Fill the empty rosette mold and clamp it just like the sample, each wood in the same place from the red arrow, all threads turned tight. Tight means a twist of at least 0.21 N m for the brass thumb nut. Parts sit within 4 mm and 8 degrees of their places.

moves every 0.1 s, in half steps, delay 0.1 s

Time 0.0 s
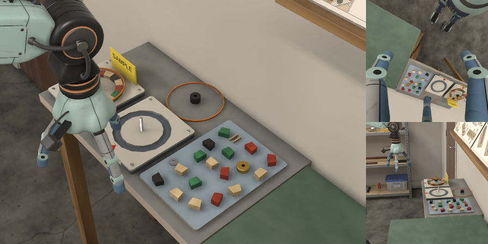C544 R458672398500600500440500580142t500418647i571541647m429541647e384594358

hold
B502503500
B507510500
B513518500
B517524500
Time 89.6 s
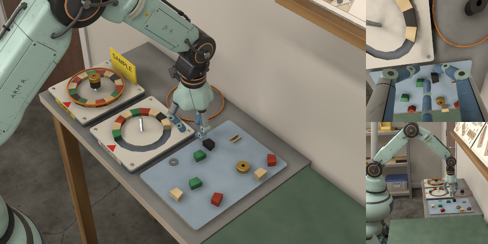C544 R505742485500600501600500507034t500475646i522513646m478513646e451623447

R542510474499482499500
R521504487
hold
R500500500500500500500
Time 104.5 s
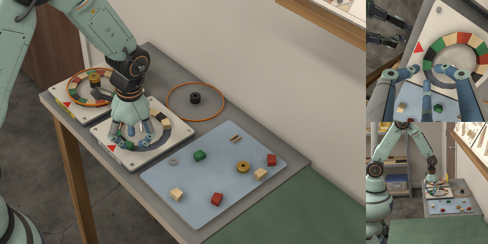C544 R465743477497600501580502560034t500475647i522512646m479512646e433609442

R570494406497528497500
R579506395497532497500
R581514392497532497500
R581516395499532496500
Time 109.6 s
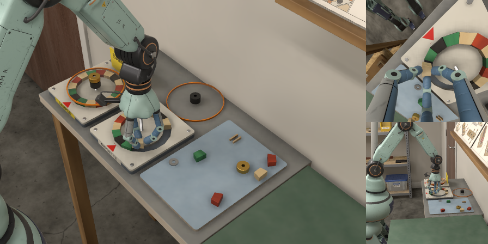C544 R471744478499599487552512585017t500481646i515509645m489506643e436613447

R500514500
R500512500
R500508503
R499504504501500499500
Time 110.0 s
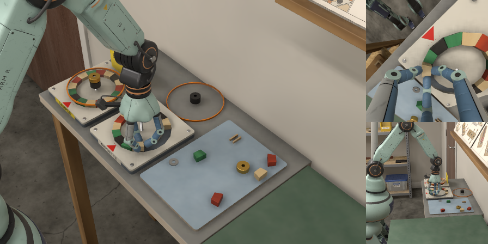C544 R471747478500599487551511585017t500481646i515509645m489506643e437615448

R497502503507498499500
R499502499516498498500t500503499i497496498
R500500494518500498500t500501500i499499500
R500500494518500498500t500499500i501501500m499501500
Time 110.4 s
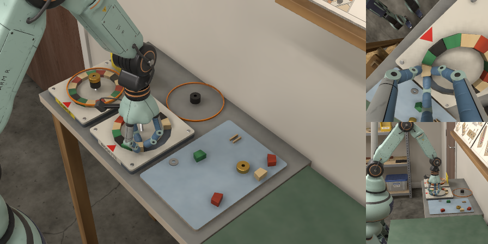C544 R470748478501600492551506586017t500480646i514509645m489506643e437614447

R501500496t500497500i503502500m497502500
hold
hold
Ri503501501m496502502
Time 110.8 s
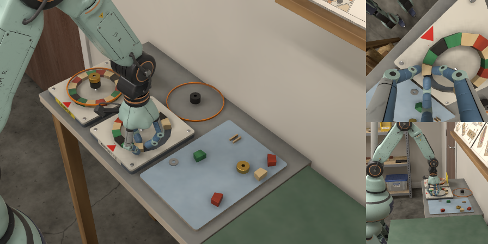C544 R471748477501600501551499586022t500478646i517511645m487508643e436612444

Rm495503502
R500492500t500499500i503501501m495503502
R500484500t500498500i503501500m495503501
R503476500t500498500i503501500m496502501
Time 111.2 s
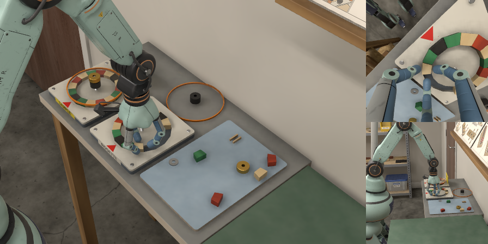C544 R471747478501600501551499586029t500477646i520512646m482510645e436612444

R508472500500496500500m497502501
R531474497500482500500
R559480494500468500500
R589490492500452500500
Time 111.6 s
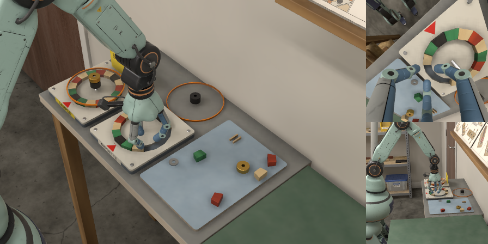C544 R475741477501600501543499590034t500475646i522513646m479512646e435610441

R612498489499440499500
R624502488499432499500
R630502488499428499500
R631504487499426499500
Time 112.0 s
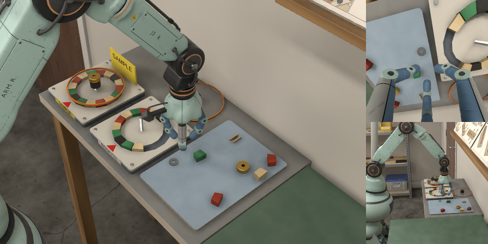C544 R500740475500600501498499600034t500475646i522513646m478513646e445616441

R634506486499426499500
R634510486499426499500
R630514488499428499500
R620514489500434497500
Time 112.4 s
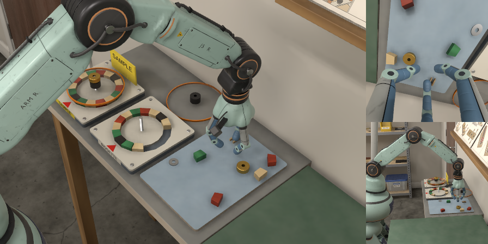C544 R529742472499600500445500584034t500475646i522513646m478513646e461630441

R602514491500444497500
R575510492500458497500
R548508497500472497500
R523504500
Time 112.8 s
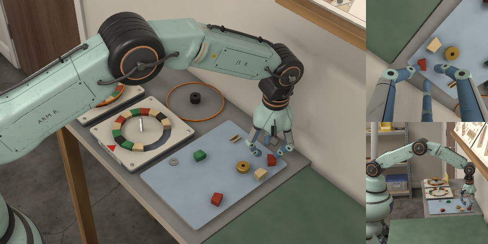C544 R549744470500600500418500558034t500475646i522513646m478513646e473648440

R506502500500496500500
hold
hold
hold
hold
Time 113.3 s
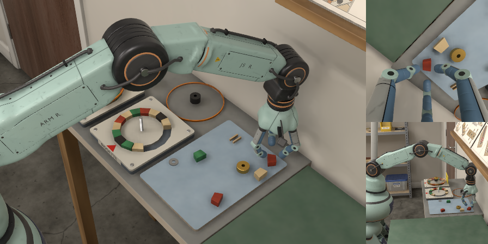C544 R550744470500600500416500555034t500475646i522513646m478513646e475651440

hold
R500510503
R500518503
R501522501500502500500t500503499i496498498m504497498
R500518500t500504500i497498500m503498500
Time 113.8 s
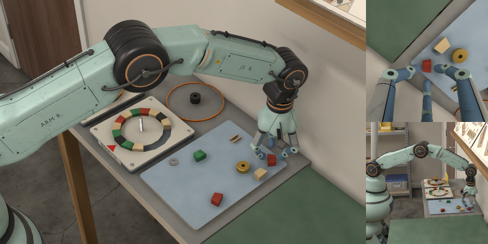C544 R550747470500600500416500555034t500475646i522513646m479513646e475652441

R500512500i497498501m503498501
Rt500502501i498499501
R500502500t500502499i497498499m503498499
Rt500504500i496498500m504498500
